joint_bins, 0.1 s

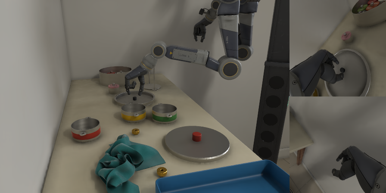R joints 42 5 -42 141 -13 -108 17, 354 -251 223, 4 -2 -100, 91 -42 4, 17, tips 15 25 124, 15 70 126, 6 43 74, -10 40 66, -21 39 59. L joints 17 0 6 101 2 -62 -3, 446 346 41, 3 1 -100, -94 -35 -3, 21, tips 15 -22 125, 15 -72 125, 6 -43 74, -10 -40 66, -22 -39 59. Torso joints 710. Base. Camera -169 1228 404, 50 -80 -34, -85 -53 -3

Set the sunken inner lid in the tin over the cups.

128 128 128 128 128 128 128 44 128 128 128 128 128 128 128 128 128 128 128 128 128 128 128 128 127 128 125 128 133 128 38 129 122 127 128 132 128 128 128 128 128 128 128 128 128 128 128 128 128 128
